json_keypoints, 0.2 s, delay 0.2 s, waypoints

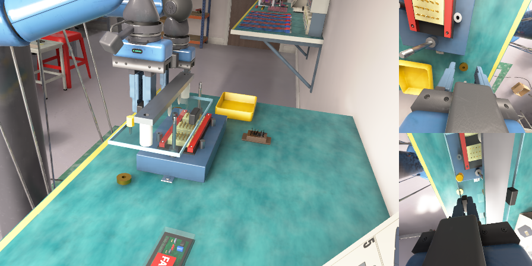R 317 -123 163, 0 -1 -100, 100 3 0, 11. L 277 185 80, 0 0 -100, -100 -3 0, 48. Base. Camera 565 -693 425, -21 87 -45, 96 26 6
{"right": {"points": [316.3, -121.4, 282.7, 301.1, -123.0, 162.6, 332.5, -122.2, 162.8]}, "left": {"points": [276.5, 185.6, 199.8, 242.8, 184.4, 79.7, 310.7, 186.4, 79.9]}, "base": [0.0, 0.0, 0.000]}

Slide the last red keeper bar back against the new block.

{"right": {"points": [314.4, -44.0, 283.3, 305.1, -44.7, 163.2, 325.1, -44.1, 163.4]}, "left": {"points": [274.6, 233.7, 183.2, 241.3, 233.1, 63.0, 309.1, 235.1, 63.4]}, "base": [0.5, -0.4, 0.000]}
